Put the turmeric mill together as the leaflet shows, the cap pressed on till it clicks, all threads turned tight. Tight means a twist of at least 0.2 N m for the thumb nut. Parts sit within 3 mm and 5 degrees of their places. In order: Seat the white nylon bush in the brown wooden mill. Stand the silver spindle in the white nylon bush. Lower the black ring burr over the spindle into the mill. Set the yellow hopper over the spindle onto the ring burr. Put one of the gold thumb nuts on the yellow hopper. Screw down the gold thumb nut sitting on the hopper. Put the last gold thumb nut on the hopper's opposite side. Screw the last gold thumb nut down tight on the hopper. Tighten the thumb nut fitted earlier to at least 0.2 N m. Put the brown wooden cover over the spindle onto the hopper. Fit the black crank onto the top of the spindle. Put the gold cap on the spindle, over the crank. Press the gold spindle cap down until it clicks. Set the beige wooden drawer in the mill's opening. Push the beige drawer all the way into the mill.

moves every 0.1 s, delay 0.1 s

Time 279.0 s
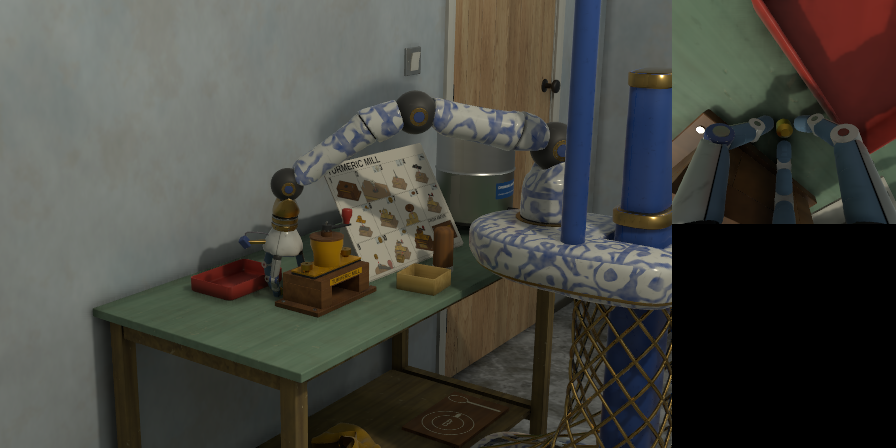C515 R466682786492599508527494596029t500478646i519511647m481511646e541580786

Ri496498500
Rt500505500i496498500m504498500
Rt500505500i496497500m504497500
Rt500499500i499500500m504497500
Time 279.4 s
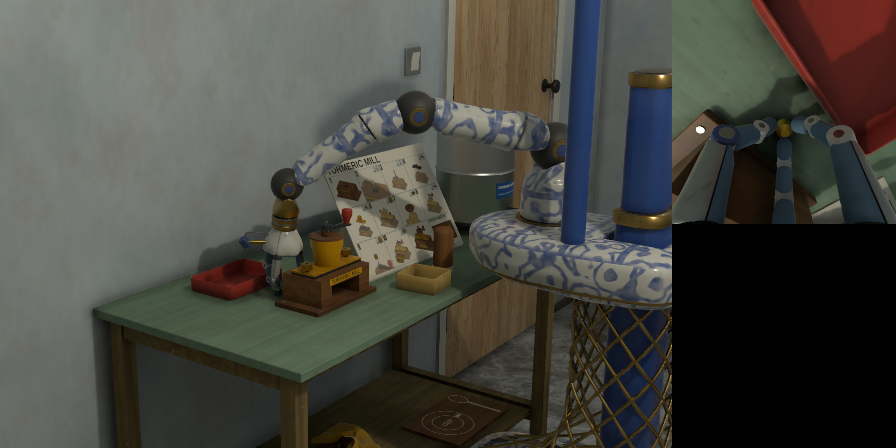C515 R466682786492599508527494596019t500483647i515509647m485509646e541580786

Rt500499500m504497500
R500501500i500500499m504498500
Rt500505498i494496497m504498498
Rt500511496i486491493m510494494
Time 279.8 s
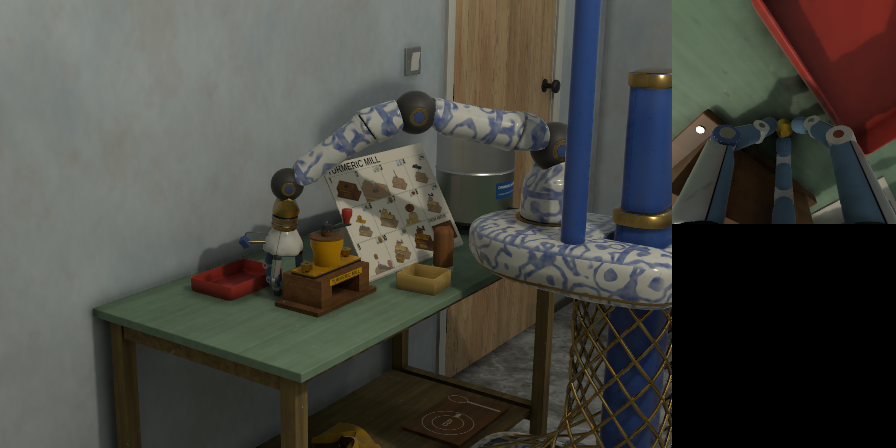C515 R466682786492599509527494596017t500483647i516509647m488506647e541580786

Rt500516492i479488488m517491488
Rt500516492i479487487m518490488
hold
hold
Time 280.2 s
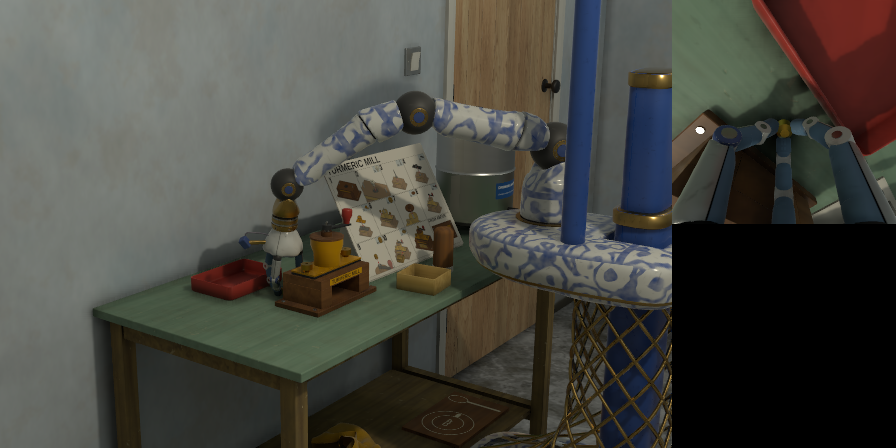C515 R466683785492599508527494596013t500485646i513509646m489505646e541581786

R500492500
R500482500
R500467500
R500456500500501501500
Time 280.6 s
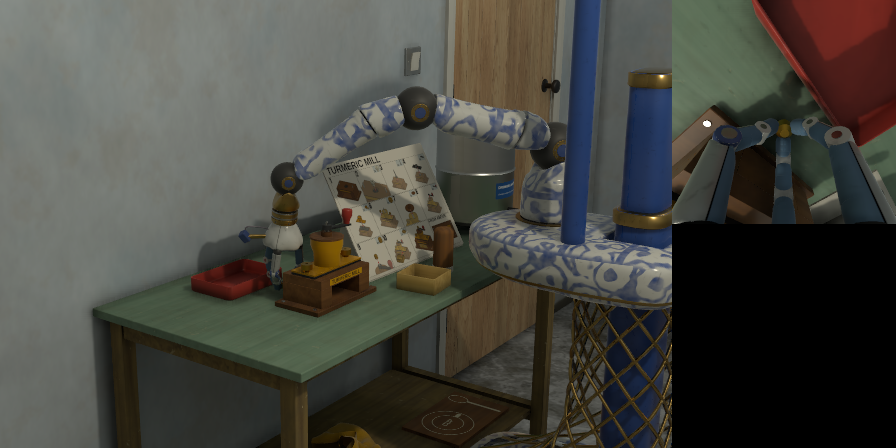C515 R466677785492599509527494596013t500485646i513509646m489505646e542578786

R502451502499501503500i481486488e513464507
R504449503497500506500
R508450503496500508500
R512451501496500509500
